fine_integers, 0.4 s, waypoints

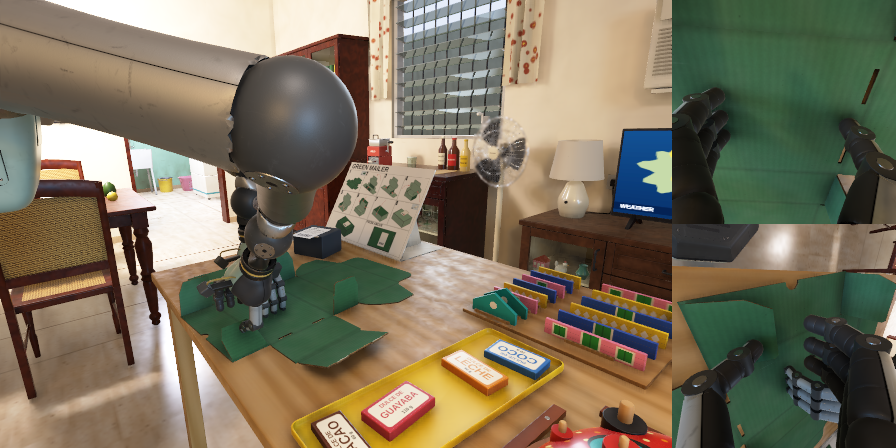R 385 -62 58, -7 60 -80, -9 79 60, 40, tips 0 -30 145, 23 27 146, 0 27 146, -23 27 146. L 478 52 19, 1 -1 -100, -11 99 -1, 111, tips 0 66 145, 23 -64 147, 0 -63 147, -23 -64 147. Base. Camera 151 -751 411, 55 80 -25, 82 -58 -4
38534,-6209,5800,1740,-29393,-9807,3994,0,-3029,14502,2303,2745,14618,0,2734,14610,-2303,2745,14614,47823,5231,1918,-1733,31238,-104,11133,0,6562,14510,2303,-6359,14678,0,-6341,14703,-2303,-6385,14654,0,0,0

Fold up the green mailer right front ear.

38441,-5336,4316,1709,-29077,-10543,3889,0,-2940,14477,2303,2761,14703,0,2758,14616,-2303,2768,14620,47388,5401,442,-1830,31263,-26,9735,0,5462,14710,2303,-4931,14952,0,-6342,14613,-2303,-6426,14699,2,-9,-2
